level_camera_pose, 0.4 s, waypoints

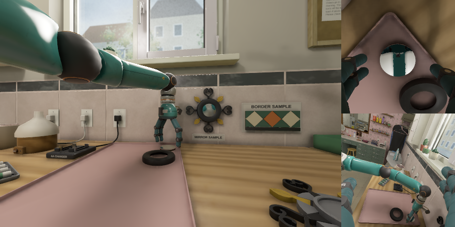R 239 -332 214, -98 7 16, 13 -32 94, 126, tips 0 -75 146, 12 74 147, -12 74 147. L -11 108 480, 0 100 1, 68 1 -74, 96, tips 0 59 146, 12 -55 147, -12 -55 147. Base. Head 6 0. Camera 1002, 0 0 100, 100 0 0
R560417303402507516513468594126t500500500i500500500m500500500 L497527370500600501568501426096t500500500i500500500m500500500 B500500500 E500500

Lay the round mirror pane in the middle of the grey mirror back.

L497528370500600501567501426075t500489500i500511500m500511500
